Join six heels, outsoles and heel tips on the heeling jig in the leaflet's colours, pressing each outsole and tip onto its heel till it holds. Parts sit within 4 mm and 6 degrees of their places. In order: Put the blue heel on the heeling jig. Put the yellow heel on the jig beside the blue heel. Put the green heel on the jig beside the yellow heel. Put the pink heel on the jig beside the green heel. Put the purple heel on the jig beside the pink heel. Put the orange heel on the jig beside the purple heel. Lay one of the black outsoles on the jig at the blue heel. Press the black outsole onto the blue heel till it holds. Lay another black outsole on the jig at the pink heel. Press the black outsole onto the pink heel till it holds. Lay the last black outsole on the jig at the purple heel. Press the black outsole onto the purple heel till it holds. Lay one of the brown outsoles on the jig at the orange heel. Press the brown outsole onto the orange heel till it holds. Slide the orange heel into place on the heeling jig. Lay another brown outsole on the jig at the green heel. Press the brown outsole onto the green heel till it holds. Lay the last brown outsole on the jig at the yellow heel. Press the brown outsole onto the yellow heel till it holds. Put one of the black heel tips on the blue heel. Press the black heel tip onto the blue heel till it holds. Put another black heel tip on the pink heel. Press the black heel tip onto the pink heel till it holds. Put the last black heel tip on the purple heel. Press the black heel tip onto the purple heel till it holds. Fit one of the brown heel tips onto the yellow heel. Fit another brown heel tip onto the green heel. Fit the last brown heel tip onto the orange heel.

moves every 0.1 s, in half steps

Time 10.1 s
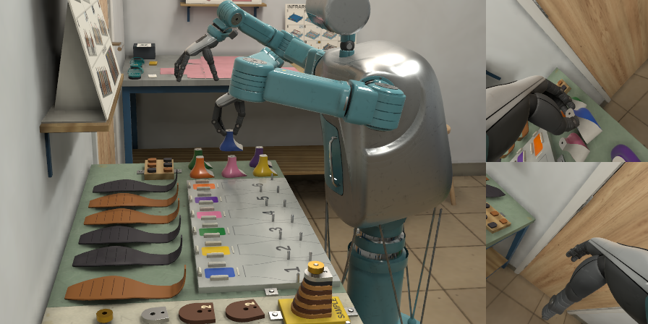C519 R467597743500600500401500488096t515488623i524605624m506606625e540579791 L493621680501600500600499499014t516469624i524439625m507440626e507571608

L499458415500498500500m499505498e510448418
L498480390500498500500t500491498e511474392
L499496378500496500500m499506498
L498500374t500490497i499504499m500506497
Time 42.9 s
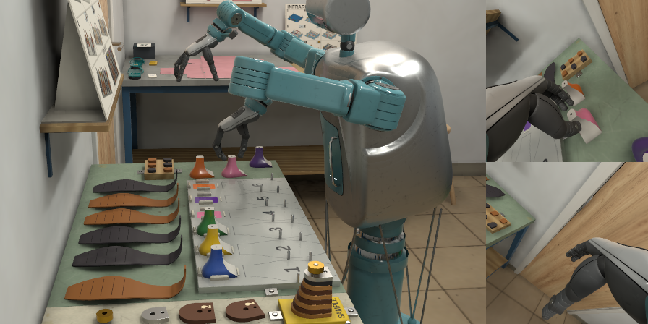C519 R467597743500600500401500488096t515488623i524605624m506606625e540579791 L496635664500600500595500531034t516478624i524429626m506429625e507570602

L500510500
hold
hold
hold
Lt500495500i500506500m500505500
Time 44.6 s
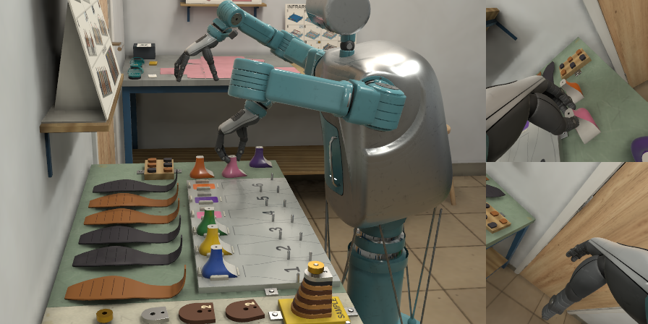C519 R467597743500600500401500488096t515488623i524605624m506606625e540579791 L496636664500600500595500531014t515469624i524441625m506439625e507570602

L500472500i499505499
L500452500
L500436500e509462492
L496430486500502500500e512458477
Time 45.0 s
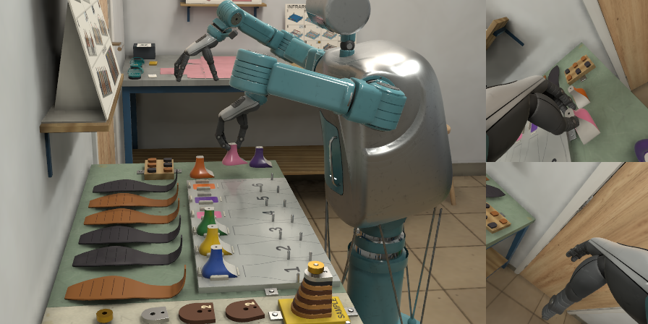C519 R467597743500600500401500488096t515488623i524605624m506606625e540579791 L496625663500600500595500531014t515469624i524441626m506439625e508565601

L493434460500504500500e514462448
L489454430500506500500t501491497e515478419
L483478403499506498500i499506498m500504498e522490390
L480496387499508498500t501490497m500505498e532506375
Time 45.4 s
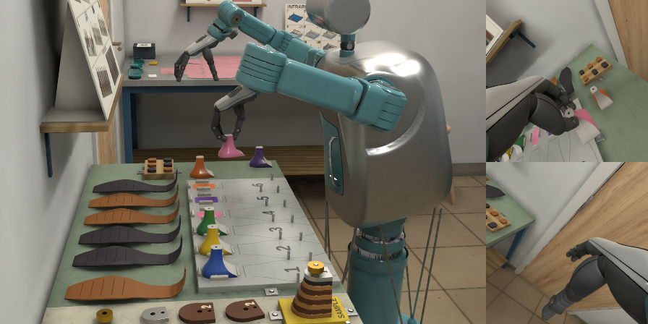C519 R467597743500600500401500488096t515488623i524605624m506606625e540579791 L493617647500600500596500527013t515469624i524441626m506439625e512560584

L480502382500508500500e545512370
L480500382500508500500e557518375
L480500382499506498500e568518382
L480502382499506498500
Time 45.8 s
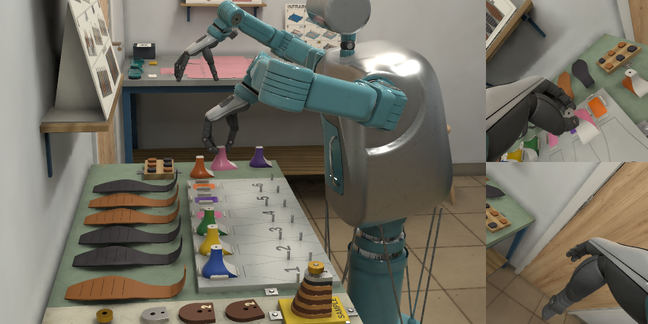C519 R467597743500600500401500488096t515488623i524605624m506606625e540579791 L489617622501600500598499521013t515469624i524441626m506440625e524564557

L480498382498508501500
L483500383498508501500
L481500384500508500500
L482510393500508500500e591528438
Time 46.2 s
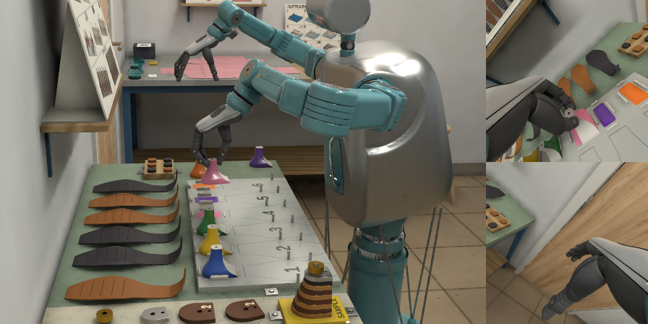C519 R467597743500600500401500488096t515488623i524605624m506606625e540579791 L485618597500600500599500515013t515469624i524441626m506440625e543571538

L484528410
L490542439498504501500
L494546469
L499532491
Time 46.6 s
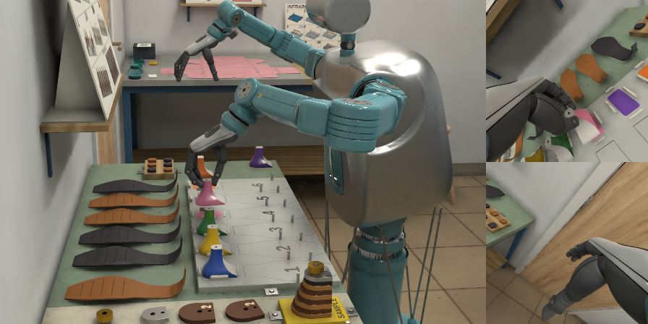C519 R467597743500600500401500488096t515488623i524605624m506606625e540579791 L483626586500600500599500513013t515469624i524441626m506440625e554576531

L502514499
hold
hold
L498510501504500502500
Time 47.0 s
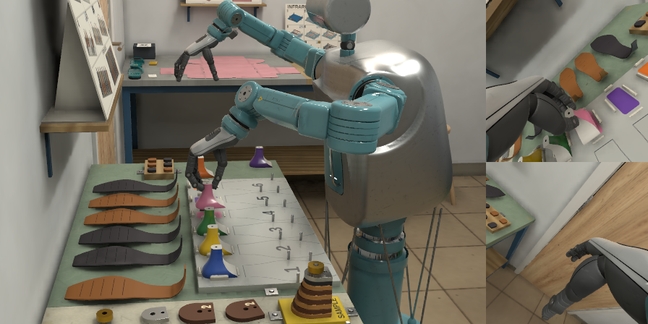C519 R467597743500600500401500488096t515488623i524605624m506606625e540579791 L483627586500600500599500513013t515469624i524441626m506440625e554577531

L497518499507500505500
L497522499
L497522499504500502500
L498520501
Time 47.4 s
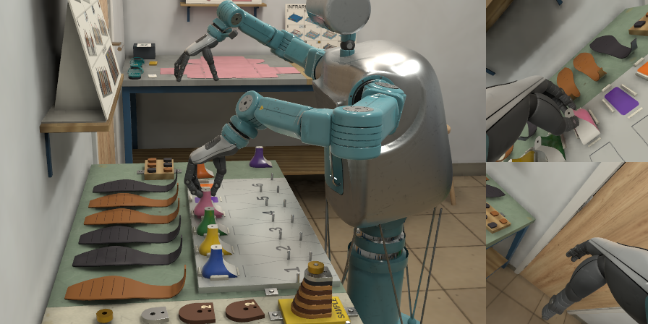C519 R467597743500600500401500488096t515488623i524605624m506606625e540579791 L482632586497600504599502513013t515469624i524441626m506440625e555579531

L499514498
L500506500
hold
L500502500
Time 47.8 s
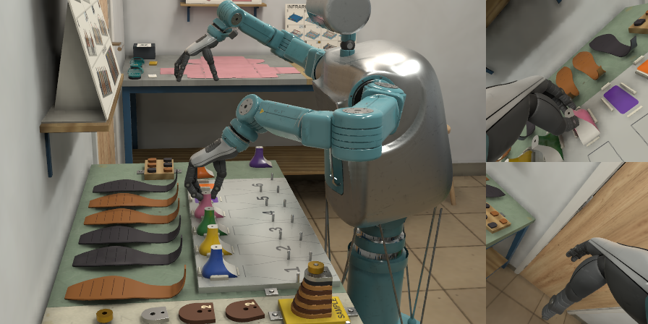C519 R467597743500600500401500488096t515488623i524605624m506606625e540579791 L482633586497600504599502513013t515469624i524441626m506440625e556580530

hold
Lt501492498i499504498m500503499
Lt500497500i500501500m500501500
Lt500501500i500499500m500499500
Lt500501500i500499500
Lt500502500i500498500m500498500
Lt500502500i500497500m500497500
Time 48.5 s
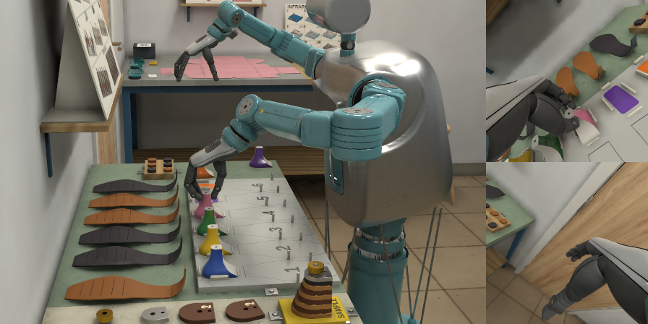C519 R467597743500600500401500488096t515488623i524605624m506606625e540579791 L482633586497600504599502513017t515471624i525440626m506438625e556580530

Lt500505500i500493500m500494500
Lt500508500i500489500m500492500
Lt500506500i499491500m500493500
Lt500502500
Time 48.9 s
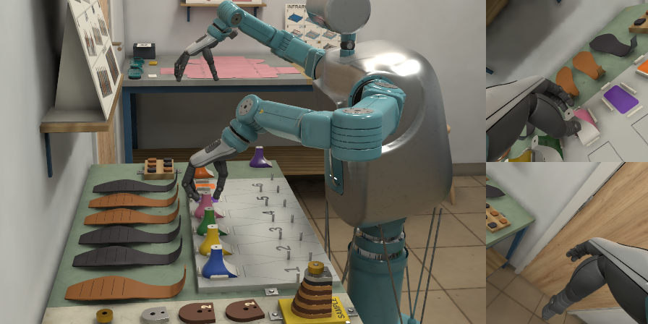C519 R467597743500600500401500488096t515488623i524605624m506606625e540579791 L482633586497600504599502513032t515478624i524430626m506431625e556580530

hold
hold
L500496500
L501480502
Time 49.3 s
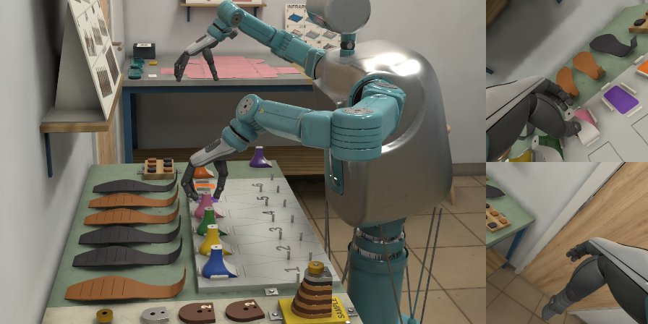C519 R467597743500600500401500488096t515488623i524605624m506606625e540579791 L482632586497600504599502513034t515478624i524428626m506429625e556580530

L502462508
L512452537500502500500
L522456570499502498500e455468522
L531474597e430464539
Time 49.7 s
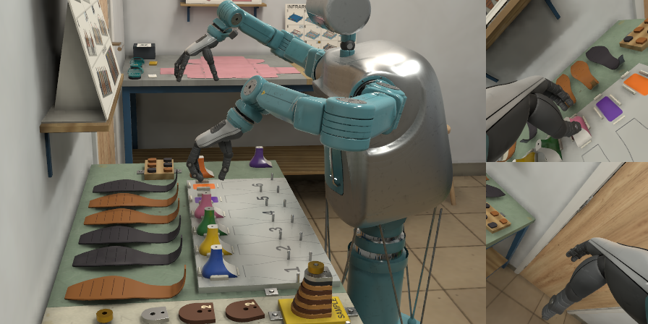C519 R467597743500600500401500488096t515488623i524605624m506606625e540579791 L486623596498600504599502512034t515478624i524428626m506429625e551576533

L536492613497502499500e411468554
L539498619e403472568
L539500619499502498500e401476581
L539500619e404474598
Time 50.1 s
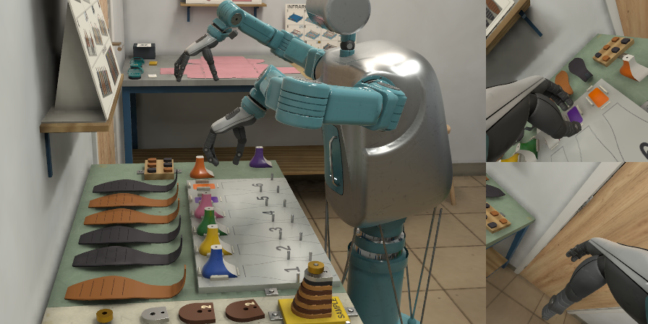C519 R467597743500600500401500488096t515488623i524605624m506606625e540579791 L494623621498600502599502511034t515478624i524428626m506429625e531570547

L539500619499502498500e410476615
L539500619499504498500e422478624
L539502619e435484631
L539500619e449484636
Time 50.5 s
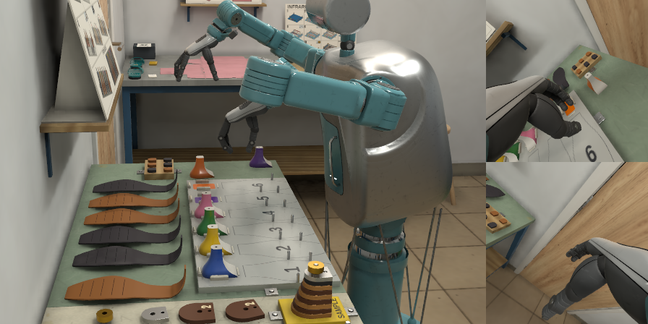C519 R467597743500600500401500488096t515488623i524605624m506606625e540579791 L502623646499600502600501509034t515478624i524428626m506429625e514565573

L541500618499502498500
L539500619
L539500619499504498500
L540504616
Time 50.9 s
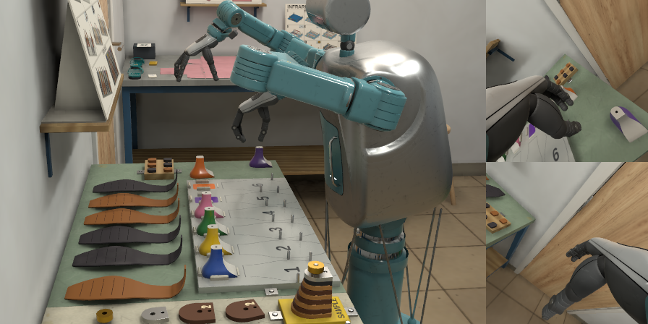C519 R467597743500600500401500488096t515488623i524605624m506606625e540579791 L510623671500600500600500507034t515478624i524428626m506429625e509564603

L536508606e514494612
L524520574e517494580
L512528541e511502547
L505520516e502506515
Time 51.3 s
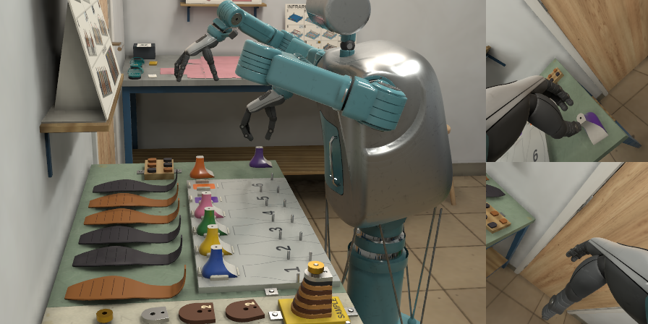C519 R467597743500600500401500488096t515488623i524605624m506606625e540579791 L515627685500600500600500507034t515478624i524428626m506429625e511564621

L500508504e500504504
L500502500500502500500e499502498
hold
hold
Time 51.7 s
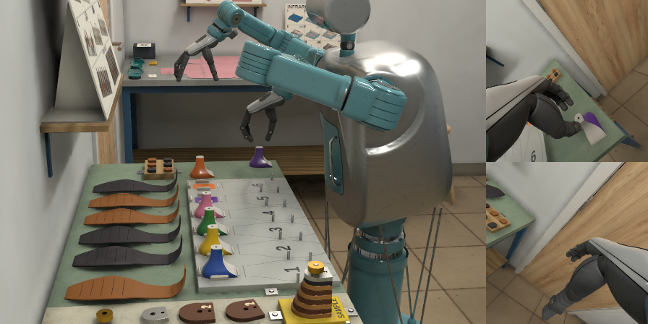C519 R467597743500600500401500488096t515488623i524605624m506606625e540579791 L515628685500600500600500506034t515478624i524428626m506429625e511564622

L502510499500502500500
L502520499500504500500
L500530500500504500500e492528498
L500532500500504500500e489544497
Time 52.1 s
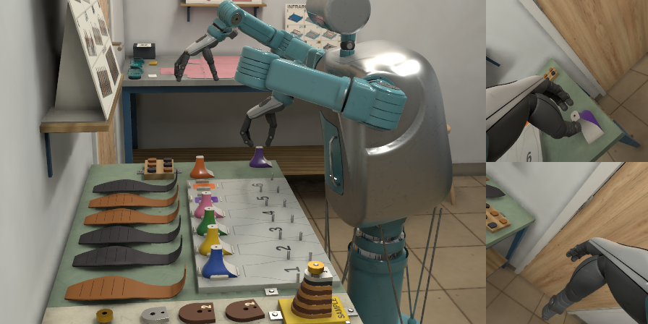C519 R467597743500600500401500488096t515488623i524605624m506606625e540579791 L515633685500600500600500504034t515478624i524428626m506429625e511567622

L500528500e491546501
L500522500e495536503
hold
hold
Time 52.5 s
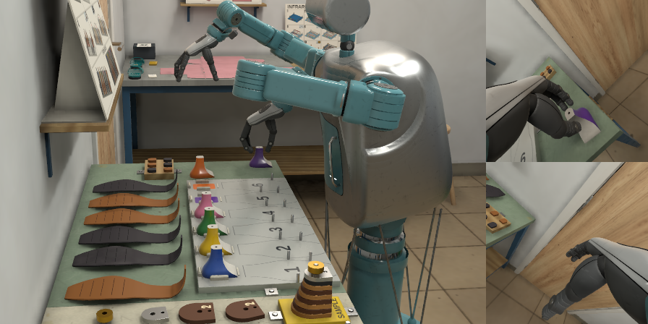C519 R467597743500600500401500488096t515488623i524605624m506606625e540579791 L515636685500600500600500503034t515478624i524428626m506429625e509574622

L500500500
hold
Lt500496500i500504500m500502500
Lt500494500i500506500m500504500
Lt500494500i500506500m500504500
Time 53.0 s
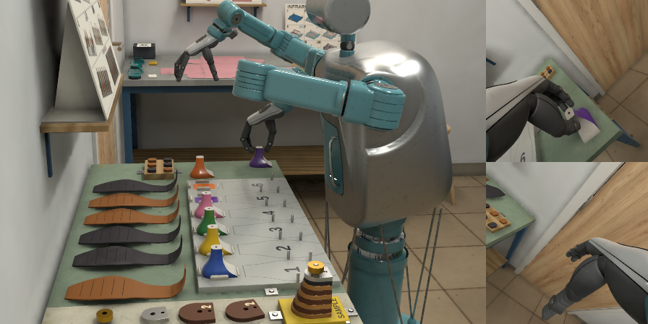C519 R467597743500600500401500488096t515488623i524605624m506606625e540579791 L515636685500600500600500503027t515474625i524433626m506431625e509574622

Lt500495500i500506500m500504500
Lt500495500i500506500m500504500
Lt500496500i500506500m500504500
Lt500496500i500506500m500504501
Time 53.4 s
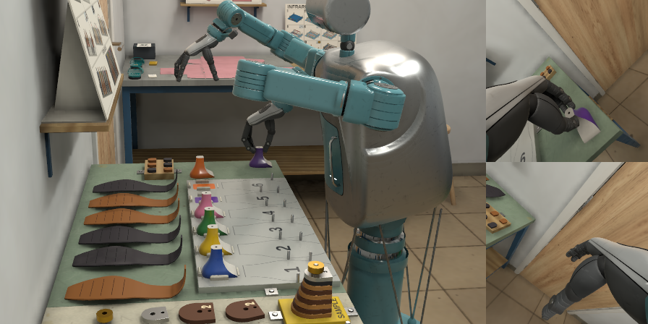C519 R467597743500600500401500488096t515488623i524605624m506606625e540579791 L515636685500600500600500503017t515469625i524438626m506436625e509574622

Lt500500499i500501499m500504500
Lm500505500
Lm500506499
Lt500496500i500503500m500501500
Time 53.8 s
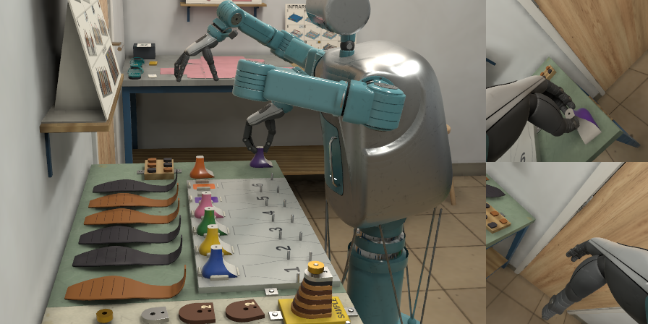C519 R467597743500600500401500488096t515488623i524605624m506606625e540579791 L515636685500600500600500503016t515471624i524439625m506440626e509574622

Lt501491499i499505500m500501499
L500496500
L500480500t501491498i499504499
L500460500i499505498m500503498
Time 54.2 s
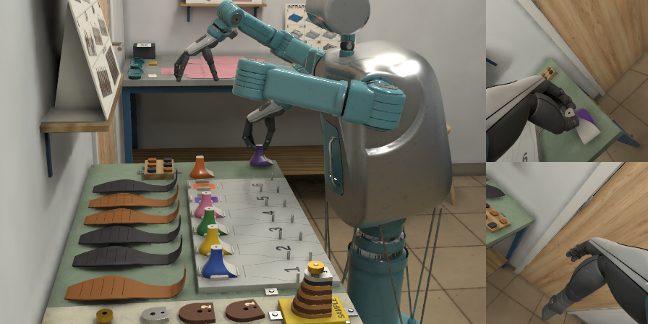C519 R467597743500600500401500488096t515488623i524605624m506606625e540579791 L515633685500600500600500503014t515469625i524440626m506439626e509574621

L500440500t500493498e505462493
L497428495e513430486
L486434471e517406462
L472448440500498500500e518410432
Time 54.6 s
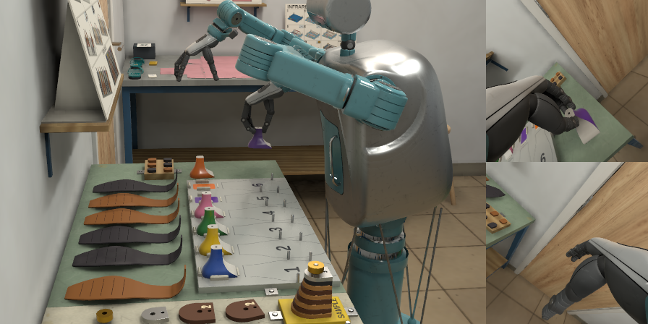C519 R467597743500600500401500488096t515488623i524605624m506606625e540579791 L513620681500600500600500503014t515469625i524440626m506439625e512560617

L459470410500496500500e507446401
L452488394500496500500t501492497e500482380
L449498389499496498500t501490497e502502372
L448500387499496498500i499506498m500504499e513510375
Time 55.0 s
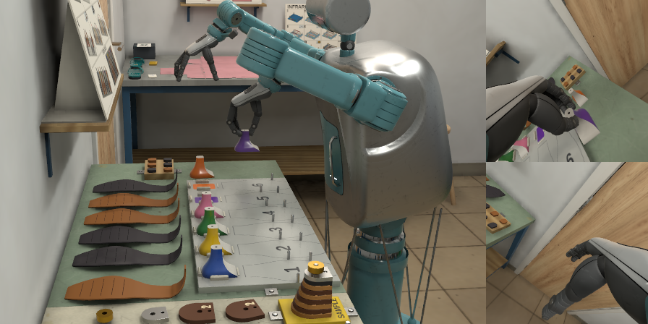C519 R467597743500600500401500488096t515488623i524605624m506606625e540579791 L503617659500600501600500506014t515469624i524440626m506439625e513554593

L448500387500496500500t501489497e523514373
L448500387498496501500e530530376
L448500387498496501500e539536380
L448502387500494500500e551530389
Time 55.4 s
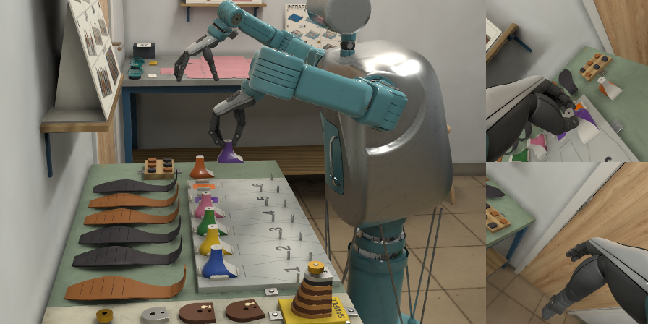C519 R467597743500600500401500488096t515488623i524605624m506606625e540579791 L492617635500600501600500509014t515469624i524440626m507439625e519559567

L448500387
L450502390498496501500
L456518401
L463534420498496501500
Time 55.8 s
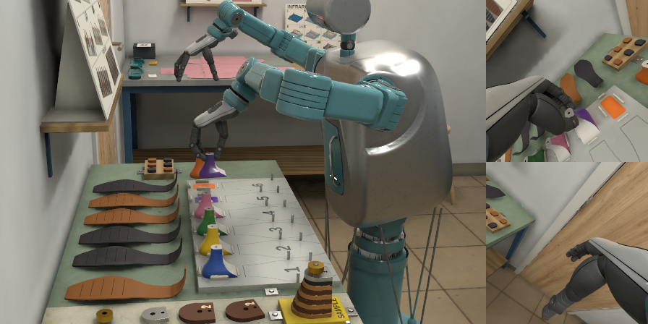C519 R467597743500600500401500488096t515488623i524605624m506606625e540579791 L482620613500600500599500511014t515469624i524440626m507439625e532566548

L477544453
L492542482500498500500e506518490
L499526498t501493499i499505499m499503499
hold
